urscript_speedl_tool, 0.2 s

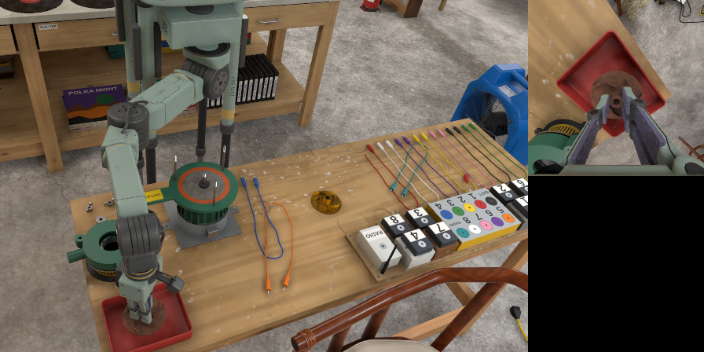R -136 922 535, 0 100 0, -27 0 -96, 20. Base. Camera 998, 9 69 72, 99 -13 0

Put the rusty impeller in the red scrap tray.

speedl(in_tool([0.001, 0.001, 0.076, 0.00, 0.00, 0.00]), a=5)
rq_move(225)
set_base([0.000, 0.000, 0.00])
